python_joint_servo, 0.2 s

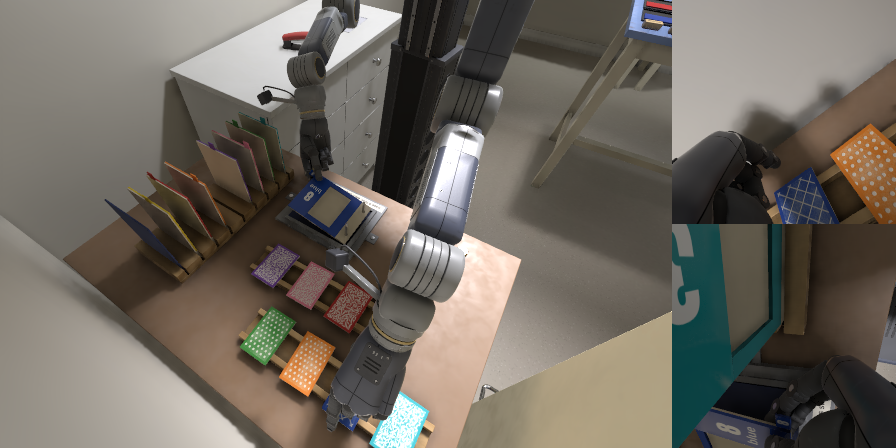R joints -8 -19 -17 100 16 -50 136, 354 18 55, 53 80 -28, -8 -28 -96, 2, tips 16 38 124, 25 55 126, 7 54 126, -10 43 56, -22 42 51. L joints 15 39 5 44 6 -47 -16, 650 346 52, 0 0 -100, -99 -12 0, 67, tips 15 9 124, 15 -103 125, 6 -43 74, -10 -40 66, -21 -39 59. Torso joints 753. Base. Camera 742 383 571, -48 -38 -79, -63 77 1
right.servo_j([-0.131, -0.331, -0.297, 1.738, 0.271, -0.865, 2.368])
right.gripper.move(0.002)
right.move_thumb(0.016, 0.038, 0.124)
right.move_index(0.025, 0.055, 0.126)
right.move_middle(0.007, 0.054, 0.126)
right.move_ring(-0.010, 0.043, 0.056)
right.move_little(-0.022, 0.042, 0.051)
left.servo_j([0.259, 0.681, 0.079, 0.765, 0.112, -0.813, -0.273])
left.gripper.move(0.067)
left.move_thumb(0.015, 0.009, 0.124)
left.move_index(0.015, -0.103, 0.125)
left.move_middle(0.006, -0.043, 0.074)
left.move_ring(-0.010, -0.040, 0.066)
left.move_little(-0.021, -0.039, 0.059)
torso.move(0.753)
base.move(0.000, 0.000, 0.000)

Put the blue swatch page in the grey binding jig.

right.servo_j([-0.121, -0.288, -0.356, 1.763, 0.139, -1.000, 2.499])
right.gripper.move(0.006)
right.move_thumb(0.016, 0.035, 0.124)
right.move_index(0.025, 0.058, 0.125)
right.move_middle(0.007, 0.058, 0.125)
right.move_ring(-0.010, 0.042, 0.056)
right.move_little(-0.021, 0.041, 0.052)
left.servo_j([0.260, 0.688, 0.081, 0.688, 0.120, -0.742, -0.287])
left.gripper.move(0.068)
left.move_thumb(0.015, 0.010, 0.123)
left.move_index(0.015, -0.103, 0.124)
